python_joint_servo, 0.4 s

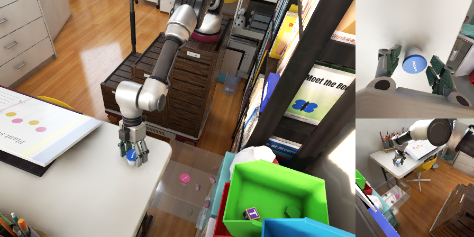R joints 90 72 46 9 47 15, 224 -908 753, 12 -26 -96, 92 -32 20, 72. Camera 473 -1341 1492, -16 67 -73, 94 33 9
arm.servo_j([1.568, 1.257, 0.805, 0.164, 0.816, 0.262])
arm.gripper.move(0.072)

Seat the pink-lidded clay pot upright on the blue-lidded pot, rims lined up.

arm.servo_j([1.570, 1.255, 0.805, 0.165, 0.817, 0.261])
